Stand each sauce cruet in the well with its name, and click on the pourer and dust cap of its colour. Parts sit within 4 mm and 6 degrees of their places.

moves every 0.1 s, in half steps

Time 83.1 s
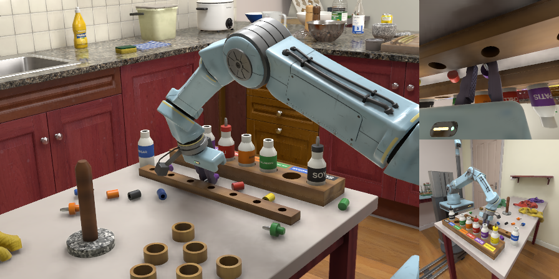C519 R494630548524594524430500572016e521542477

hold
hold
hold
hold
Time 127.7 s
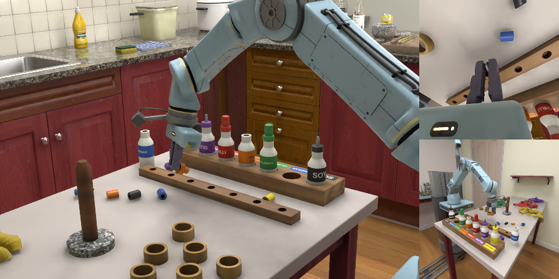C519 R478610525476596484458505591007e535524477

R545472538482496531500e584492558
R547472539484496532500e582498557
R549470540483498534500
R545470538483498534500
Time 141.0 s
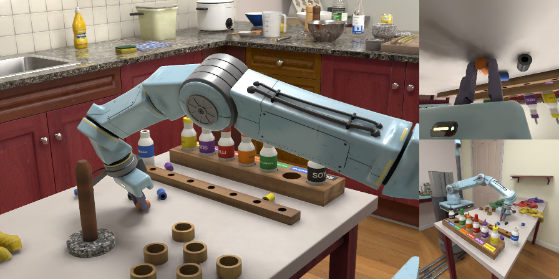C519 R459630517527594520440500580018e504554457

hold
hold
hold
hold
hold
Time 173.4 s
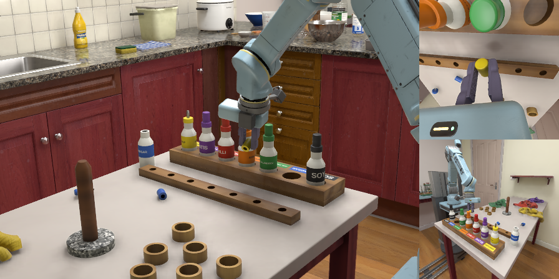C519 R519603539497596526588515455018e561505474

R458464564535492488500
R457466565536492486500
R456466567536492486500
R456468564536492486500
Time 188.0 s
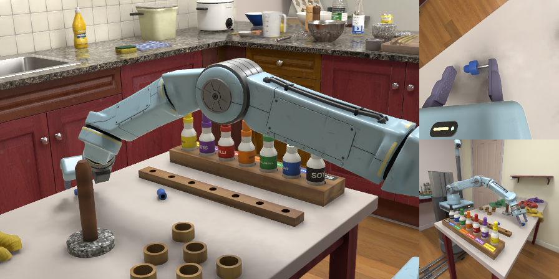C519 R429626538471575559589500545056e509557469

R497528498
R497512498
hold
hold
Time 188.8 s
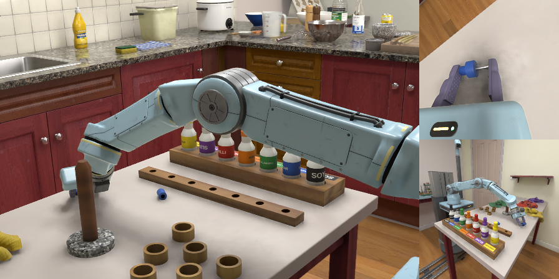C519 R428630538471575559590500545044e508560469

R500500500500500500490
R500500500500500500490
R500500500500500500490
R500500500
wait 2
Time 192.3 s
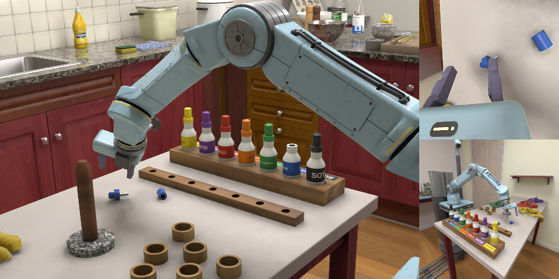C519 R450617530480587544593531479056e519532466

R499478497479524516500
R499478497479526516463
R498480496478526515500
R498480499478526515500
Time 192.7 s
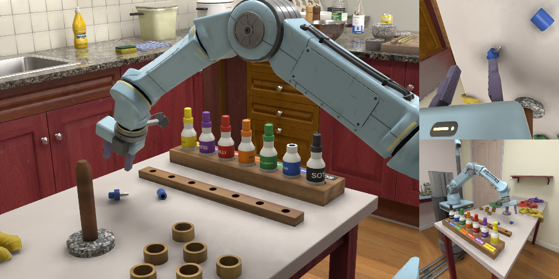C519 R450612529477592533582536456042e523531470

R498486499479526513500
R495490497479526513500
R495502497477526512500
R497514498477526512500
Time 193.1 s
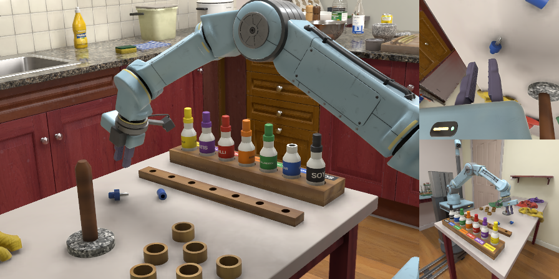C519 R449611528474594523568534435019e525532474

R497520498478526510500
R497518498476526509500
R495516497476526509500
R498518496476528509500
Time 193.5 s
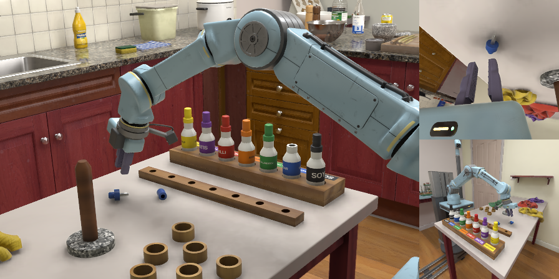C519 R448615528471595511551525418019e526536478

R499518497477528508500
R499518497476526505500
R499518497475526504500
R499516497476526505500
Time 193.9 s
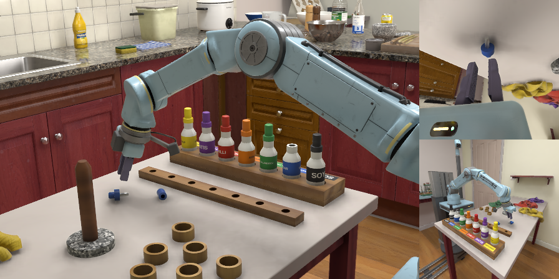C519 R448619527469595500532511406019e526541482

R499516497479524504500
R498516499480520502500
R499512497487512502500
hold
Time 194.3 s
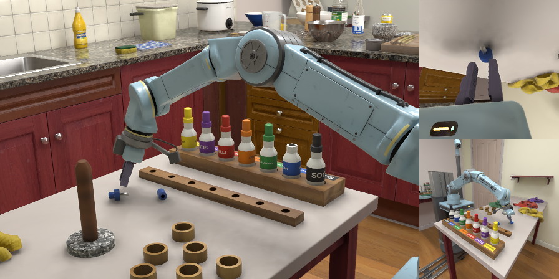C519 R448622527466594493520500402019e527545484

hold
R499500502500500500500
hold
hold
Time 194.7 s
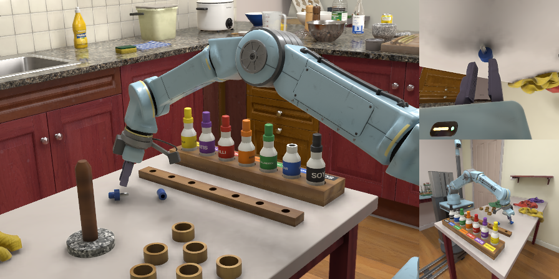C519 R448622527466594493520500402019e527545484

R500518500
R499538502500502500500
R498542503
R497530505
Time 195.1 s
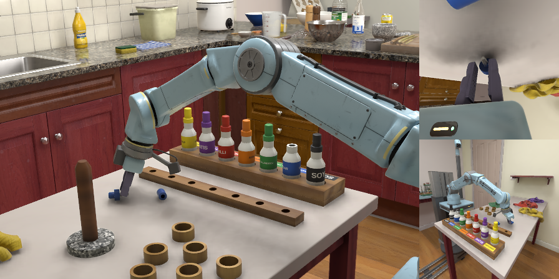C519 R448628527466594493519500402019e526549485

R498516503
hold
hold
R500498500500500500481
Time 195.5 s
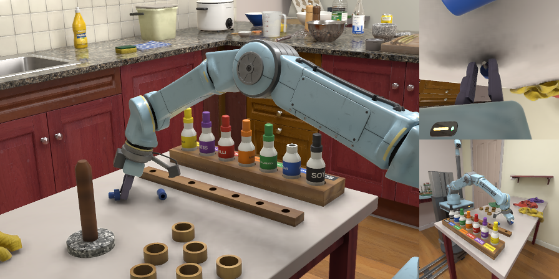C519 R448630528466594493519500402019e525551486

hold
hold
hold
hold
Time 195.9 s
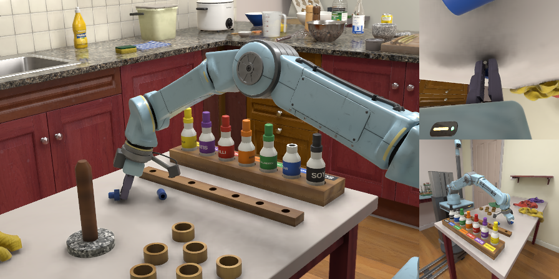C519 R448630528466594493519500402007e525551486

hold
hold
hold
R516478505508496493500
R535456507515494486500
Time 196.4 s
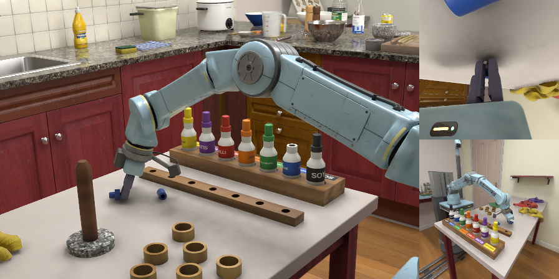C519 R449629528468595495520502402007e526549485

R563444507521492480500
R581450508524490475500
R587454509525488473500
R581462508522488474500e507436456
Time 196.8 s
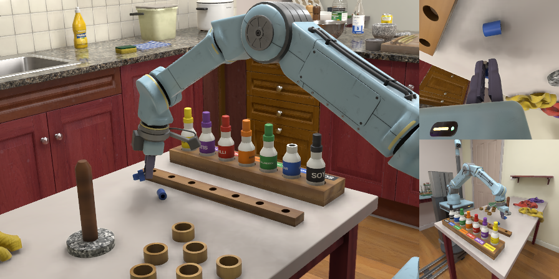C519 R464617530484598510529514405007e529532478

R576468509523488472500e501448454
R574472508523488472500
R571474509522490471500
R571472509522490471500
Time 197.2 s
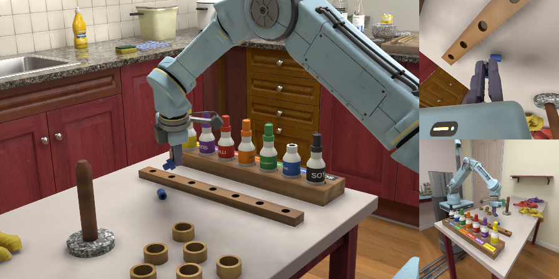C519 R481611532502596526540523411007e530521469

R570472506520490470500
R574472508520488470500
R572474507520490470500
R572472507521490468500
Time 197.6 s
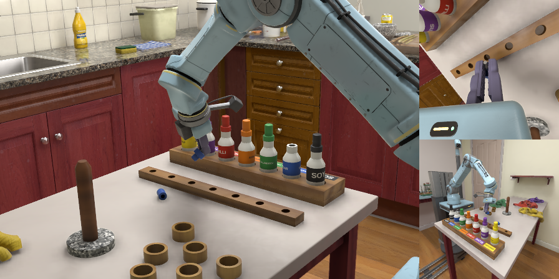C519 R496605534520589541553526419007e530515460

R569472508519490467500
R571472509516492468500
R570472506516492468500
R570472506517492466500
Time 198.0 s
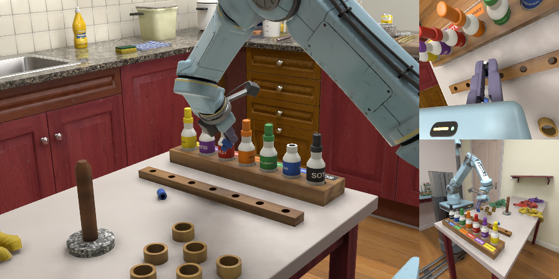C519 R512599536536576554564522426007e529511452

R570472506517492466500
R572474507517494466500
R573474505516494468500
R573478505515494467500
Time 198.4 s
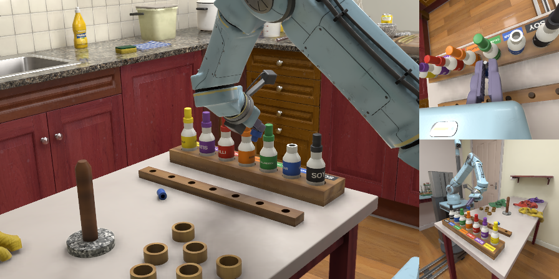C519 R527593537549558565572515433007e526511446

R573482505514496464500
R570488506516498465500
R555504504513498470500
R537516503510498476500
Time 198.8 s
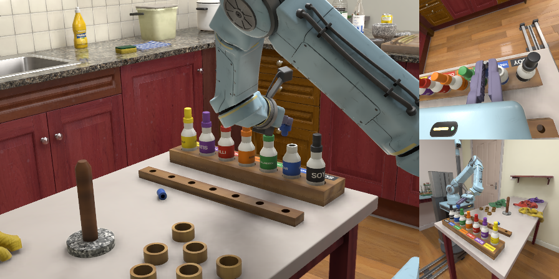C519 R542591538559537572576503435007e519516442

R520514502506498485500
hold
hold
hold
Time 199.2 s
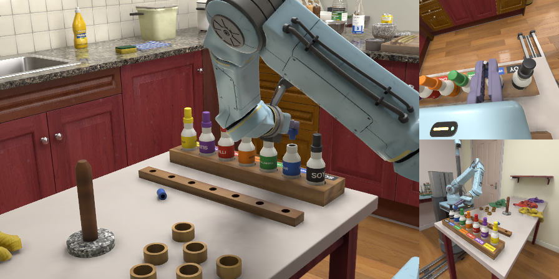C519 R544592539561531573577500436007e515521442

hold
hold
R500512500
R500524500503500499500
R500530500
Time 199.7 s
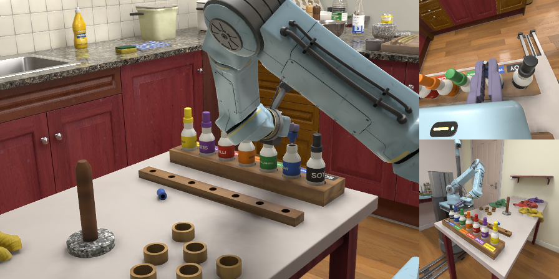C519 R545595539561531573577501436007e514523442

R498528499
R500530500
R500534500
R498530499
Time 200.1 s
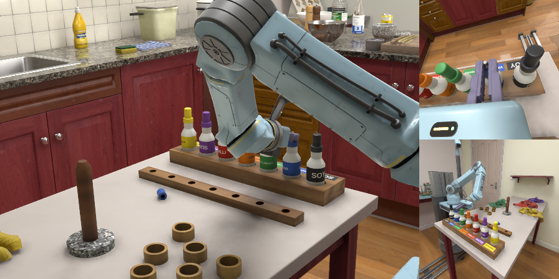C519 R545600538561529574577502436007e511527444

hold
R499518502
R500508500
R500506500
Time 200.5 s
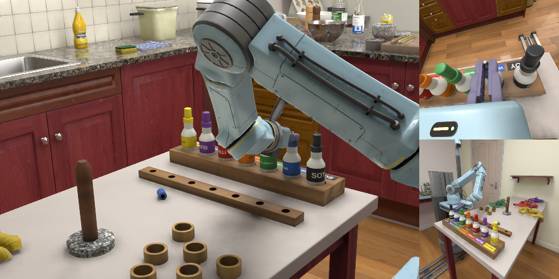C519 R545600539561528574577501436007e511528443

hold
hold
R500500500500500500500
hold
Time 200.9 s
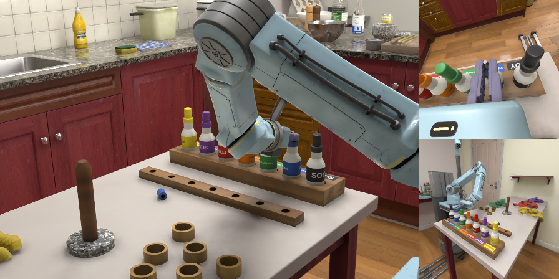C519 R545600539561528574577501436007e511527443

hold
hold
R500500500500500500512
hold
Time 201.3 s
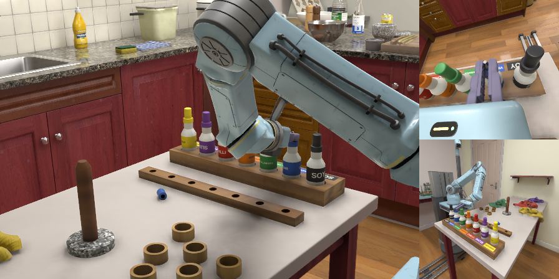C519 R545599539561528574577501436009e511527443

hold
hold
R496496495495500501500
R487484483483498502500
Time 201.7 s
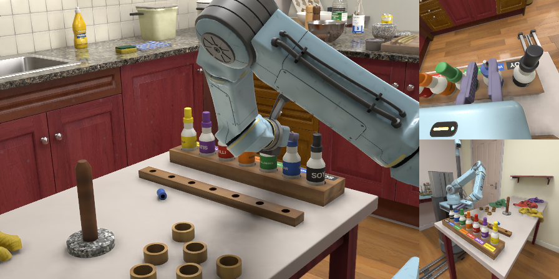C519 R544599538561531573577499436019e512526443

R472478477473496503500
R448490479468494503500
R428506488467492501500
R425518494464490502500
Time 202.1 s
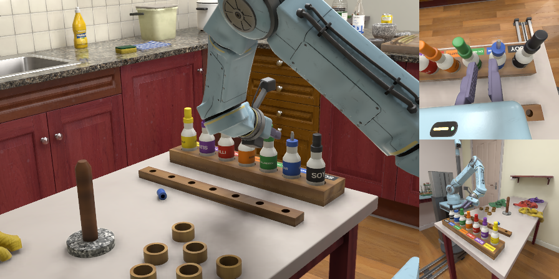C519 R532598534557549567580486442019e520516443

R435522497463490504500
R444524500465490505500
R449524500466490503500
R449524500466488503500
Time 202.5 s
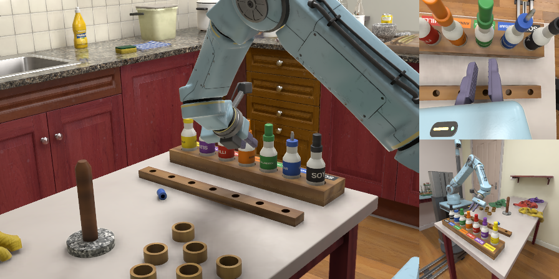C519 R520603533550566555585474454019e524515451

R447524499466486506500
R450522499465486508500
R450520499467484509511
R450522499468484507500
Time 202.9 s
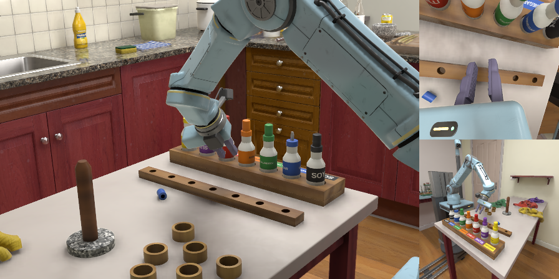C519 R508607533541581542591469471022e528516460

R448522498468484507500
R450522499469484510500
R450520499471482511500
R448522498471482511500
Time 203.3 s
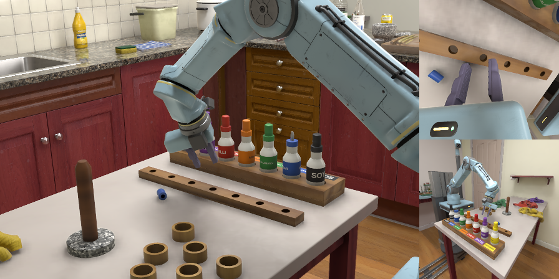C519 R497612532531591527595471490030e530521468

R448522498470482512500
R450520499471482513500
R450520499471480513500
R446522497471480513500
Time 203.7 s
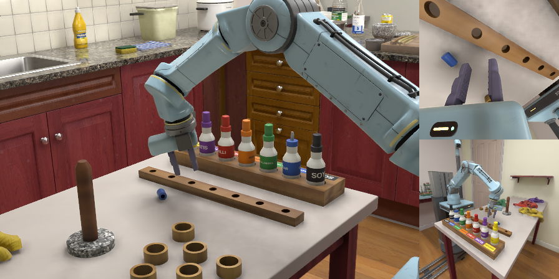C519 R486616532519598509597480510030e531529477

R446522497473480514500
R449522496474482517500
R453522498475482515500
R459524499478484515500
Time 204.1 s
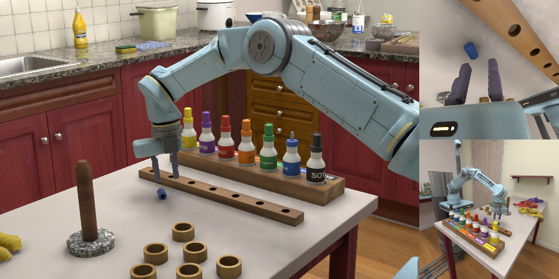C519 R475621531508599492596494526030e530541485

R469522498484488512500
R487510499493494508500
hold
hold
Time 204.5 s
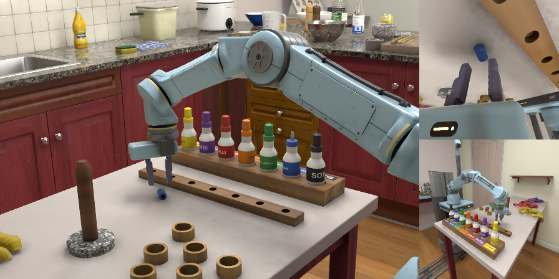C519 R472623531504599487595500530030e530546488

R500502500
hold
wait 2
R500502500
hold
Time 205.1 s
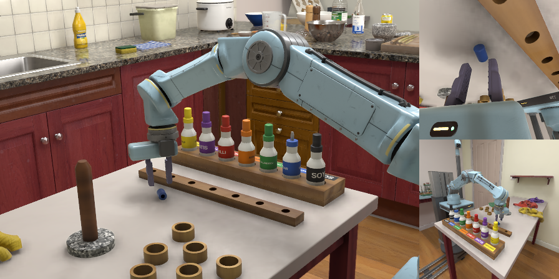C519 R472623531504599487595500530030e530546488

hold
hold
R500520500
R497538501498502499500
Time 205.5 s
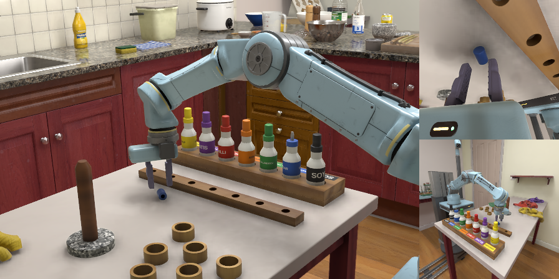C519 R472626531504599487595500530030e530547488

R496540500
R496526500
R497512498
R498504499
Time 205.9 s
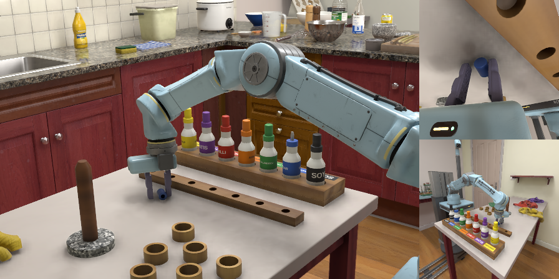C519 R471631531504599486596500529030e528552489

R500500500
R502498501500500500470
R500500500
hold
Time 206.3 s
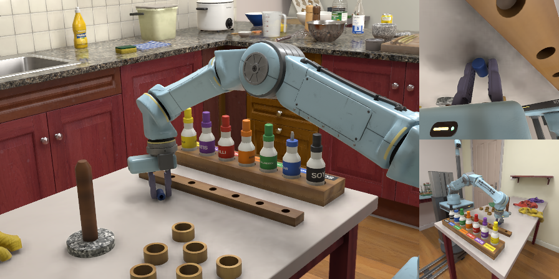C519 R471631531504599486596500529018e528551489

hold
hold
hold
hold
hold
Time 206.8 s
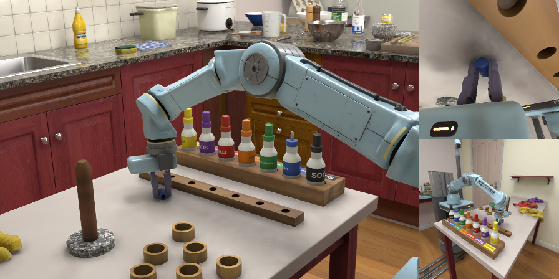C519 R471631531504599486596500529017e528551489

R514478504507504495500
R530454504516510488500
R546440504522516485500
R559450506526518483500
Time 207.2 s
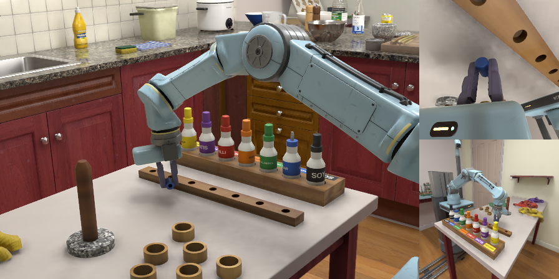C519 R477623531510599496597491522016e530541485

R562456508526518483500
R560460505526516483500
R554464506528516484500
R550468506530518485500
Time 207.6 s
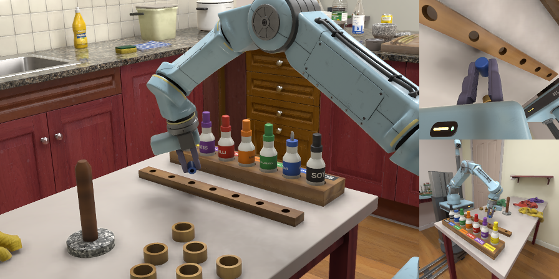C519 R490614533523596514597476506016e532527477

R550470506529518487500
R548472505530516488500
R548474505530514488500
R548472505530516488500
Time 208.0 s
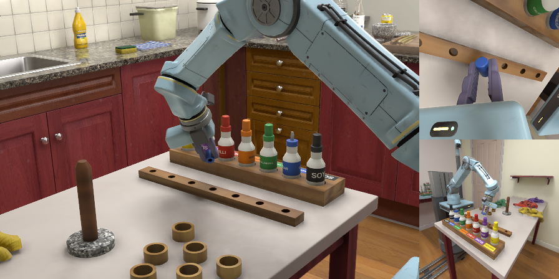C519 R501608534534589531594468488016e531520468

R550472506532516489500
R548472505534514490500
R549472503534514490500
R549472503533514491500
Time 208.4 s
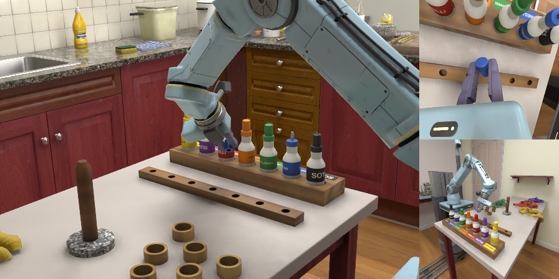C519 R511602535545576547589466469016e529515459

R548472505533512491500
R548472505533512491500
R549472503535510492500e479500460
R549474503535510492500e477502459
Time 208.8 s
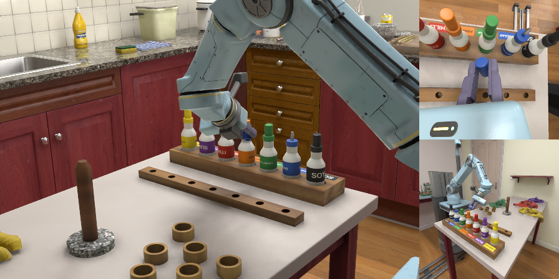C519 R522596536554560560584471453016e526514451

R549474503535510495500e477506464
R551474504535508495500
R550476501535508495500
R550478501535506495500
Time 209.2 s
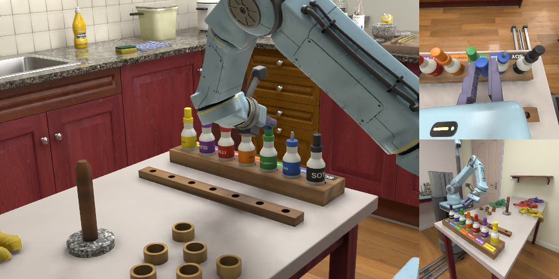C519 R533591537560540569579483442016e521515444

R551482504535506495500
R549486503535504495500
R541500501533502496500
R531514499526502499500
